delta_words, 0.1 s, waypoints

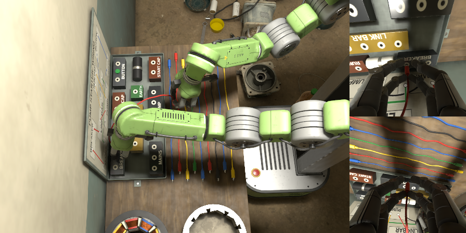R -4 1137 461, -25 97 -8, 29 0 -96, 12, tips 18 -14 147, 18 14 147, -18 6 145, -18 -10 146. L -206 1187 317, -26 96 -4, -6 -5 -100, 13, tips 18 15 147, 18 -14 147, -18 -8 145, -18 9 147. Base. Camera 1274, -2 94 33, 100 2 0

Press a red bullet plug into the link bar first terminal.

R right 0 tipaway 1 tipright 1 open 1t500500500i500500500m500479487r500515494 L down 3 tipaway 0 close 1t500500500i500500500m500521487r500486494 B499501500
